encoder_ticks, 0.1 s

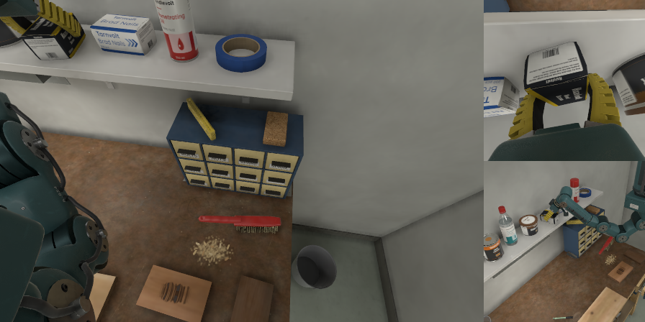R joints -133 48 64 24 -17 -103 20, -310 507 1443, -15 57 -81, -97 -26 0, 70. Torso joints 647. Base. Camera 189 70 1672, -9 55 -83, 99 16 0
530,2597,2780,2319,1858,875,2272,70,647,0,0,2048

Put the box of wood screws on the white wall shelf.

531,2606,2775,2314,1858,873,2271,60,647,0,0,2048
